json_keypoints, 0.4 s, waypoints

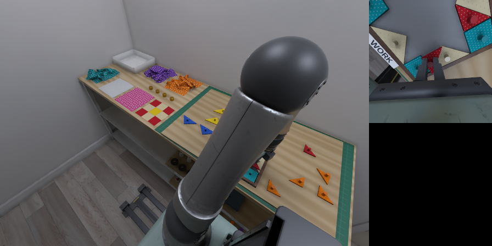R -43 -378 877, 0 0 -100, -41 -91 0, 12. Base. Camera -18 87 1486, 43 -54 -72, -79 -62 0
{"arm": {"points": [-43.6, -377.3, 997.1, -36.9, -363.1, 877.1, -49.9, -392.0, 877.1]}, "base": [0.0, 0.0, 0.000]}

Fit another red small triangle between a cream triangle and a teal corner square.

{"arm": {"points": [-42.6, -375.2, 987.8, -38.2, -366.2, 867.9, -46.4, -384.4, 867.8]}, "base": [-0.1, 0.0, 0.000]}
